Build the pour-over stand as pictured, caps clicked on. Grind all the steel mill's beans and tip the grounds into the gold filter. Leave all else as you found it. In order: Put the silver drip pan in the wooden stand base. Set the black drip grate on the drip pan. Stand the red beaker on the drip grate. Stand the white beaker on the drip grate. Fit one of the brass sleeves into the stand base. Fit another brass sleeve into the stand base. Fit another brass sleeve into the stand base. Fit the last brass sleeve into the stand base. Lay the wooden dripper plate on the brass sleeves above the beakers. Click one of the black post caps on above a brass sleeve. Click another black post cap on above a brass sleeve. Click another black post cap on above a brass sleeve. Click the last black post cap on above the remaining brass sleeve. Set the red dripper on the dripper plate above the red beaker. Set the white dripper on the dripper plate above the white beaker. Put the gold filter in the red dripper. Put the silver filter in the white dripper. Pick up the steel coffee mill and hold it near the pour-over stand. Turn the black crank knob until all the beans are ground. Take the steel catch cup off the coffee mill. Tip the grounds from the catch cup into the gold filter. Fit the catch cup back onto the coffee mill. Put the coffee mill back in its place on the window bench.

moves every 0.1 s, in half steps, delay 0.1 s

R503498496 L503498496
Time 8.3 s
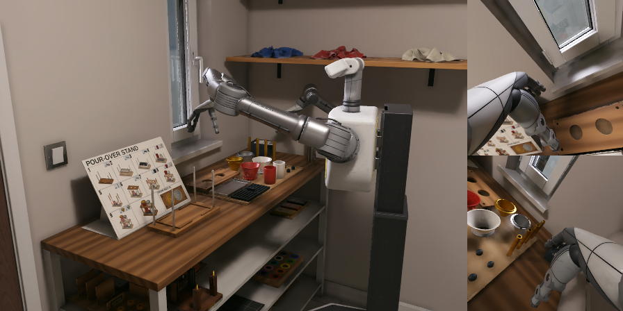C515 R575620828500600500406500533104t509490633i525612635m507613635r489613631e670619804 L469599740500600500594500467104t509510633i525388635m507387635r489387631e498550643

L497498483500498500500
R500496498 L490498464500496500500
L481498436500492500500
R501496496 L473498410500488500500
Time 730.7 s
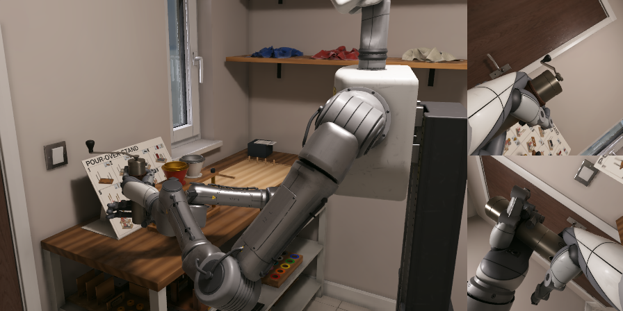C515 R426614540462485409411480540102t509491633i525609636m507610636r489610632e553620590 L431589567497479598598516506000t518459621i522454600m506467591r491472580e496609442

R520498538 Lt509455478
R527498556e520500536 Lt510454476
R530496562e523500541 L504496501t510453475
R531498564e524500537 L504496501498500502500t509456478
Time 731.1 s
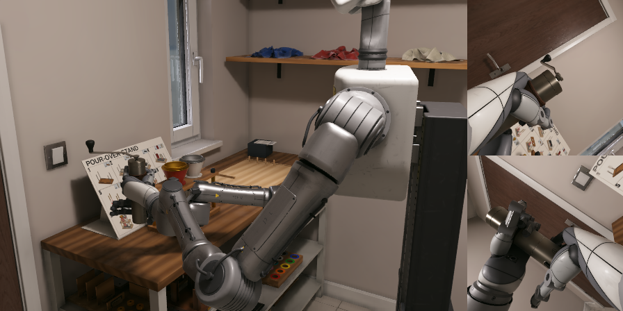C515 R429614548462485409411480541104t509489633i525607636m506613635r489613632e558621597 L431589567497479598599516506000t518459621i522454600m506467591r491472580e497609442

R532498562e525500533 Lt509455477i499498457
R530496562e523498530 Lt510454476
R534500561e525500529 Lt510453475
R545506555e539504523 Lt509456479
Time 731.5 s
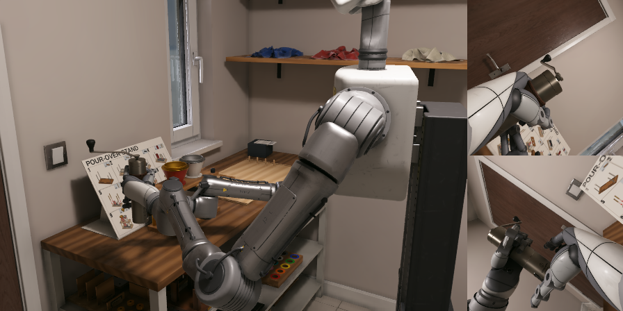C515 R435614562462485409411480541104t509490633i525607636m506613635r489613632e565621604 L431589567498479598598517506000t518459621i522454600m506467591r491472580e497609442

R561514543e552510515 L506496503t509455478
R583526525e573516503 L517488517t510454476
R599534505e587520491 L531480534t510452474
R605538492e591522480 L546468553498498502500t509456478
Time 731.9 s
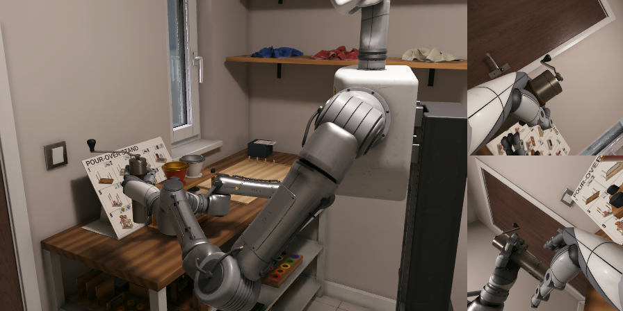C515 R447618569462485409411480541104t509490633i525607636m506613635r489613632e576623607 L432589569498479598598517506000t518460622i522454600m506467591r491472580e496609443

R606540486e592520472 L559464567t509455477
R605542480e589516465 L565458579498498500500t510454476
R603542478e586510460 L569458583t510453475
R602544473e583506458 L569456583t509457479
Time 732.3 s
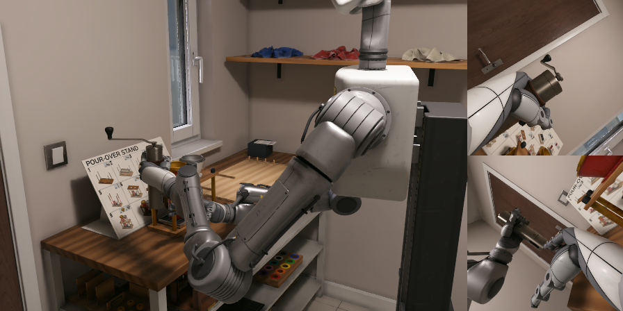C515 R471627567461485409411480541104t509490633i525607636m506613635r489613632e601627600 L445581584496480598598516508000t518459621i522454600m506467591r491472580e491607455

R601544471e581504455 L567456581496498499500t509455478
R601542471e577500453 L567458579t510454476
R601542471e575494454 L569458579t510453475
R601542469e571490454 L566458577498498500500t509456478
